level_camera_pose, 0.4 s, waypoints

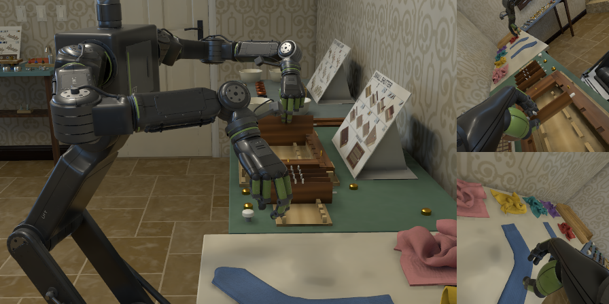R 73 433 1015, 0 100 0, 57 0 -82, 32, tips 15 24 124, 24 70 125, 6 70 125, -10 40 67, -21 39 59. L 177 440 1754, -3 100 0, 1 0 100, 4, tips 15 -36 124, 23 -55 125, 6 -54 125, -10 -43 56, -22 -42 50. Base. Camera 588, -1 30 95, 100 2 0
R518608504500600500557500418032t500500500i500500500m500500500r500500500l500500500 L544610688497600500501500600004t500500500i500500500m500500500r500500500l500500500 B500500500

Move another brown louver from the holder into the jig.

Rl499500500 L544612712497600501501499600000t500485494i499508497m499509495
